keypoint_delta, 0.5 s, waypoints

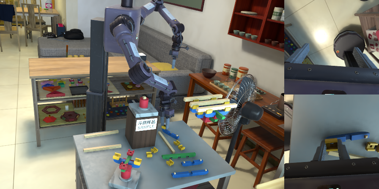R 227 811 1353, 11 99 -12, 71 -16 -68, 27. L 305 565 1888, 0 100 0, -14 0 -99, 110. Base. Camera 854, 4 41 91, 99 -10 0

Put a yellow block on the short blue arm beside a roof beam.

R500517501519496481480505519 L499500501 B500500500
